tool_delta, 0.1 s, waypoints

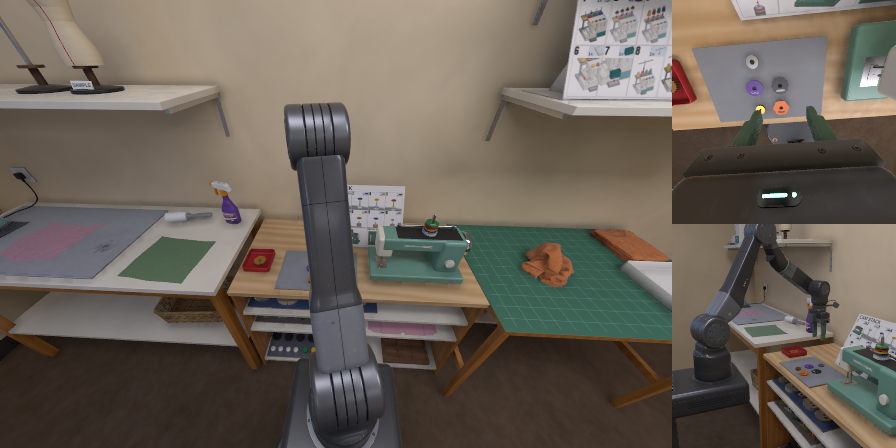R -22 577 659, 0 100 -1, 100 0 -4, 63. Base. Camera 776, 0 62 79, 100 0 0

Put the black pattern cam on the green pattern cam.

R499492528500500499500
